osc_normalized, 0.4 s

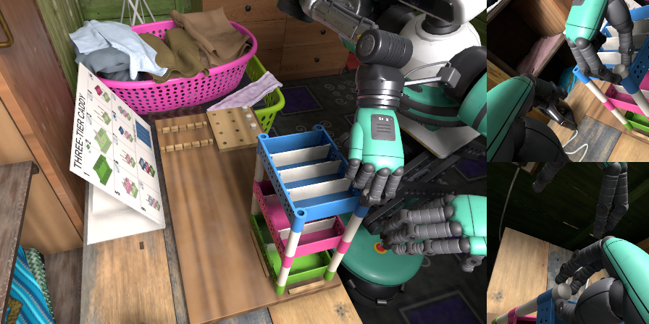R 507 242 335, 4 4 -100, 51 86 6, 13, tips 14 34 123, 25 63 126, 4 60 125, -10 43 56, -22 42 51. L 519 364 360, 17 -18 -97, -67 70 -25, 96, tips 15 12 123, 21 -106 124, 4 -106 125, -12 -107 122, -28 -104 102. Base. Camera 863 449 752, -34 -61 -72, -89 45 4

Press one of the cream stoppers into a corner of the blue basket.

[0.005, -0.001, 0.049, 0.000, 0.000, 0.000, 0.42, 0.005, -0.068, 0.003, -0.008, 0.038, -0.005, 0.006, 0.047, 0.001, 0.001, -0.009, 0.024, -0.002, -0.006, 0.007, 0.000, 0.000, 0.000, 0.000, 0.000, 0.000, -1.00, 0.000, 0.000, 0.000, 0.000, 0.000, 0.000, 0.000, 0.000, 0.000, 0.000, 0.000, 0.000, 0.000, 0.000, 0.000, 0.000, 0.000, 0.000]
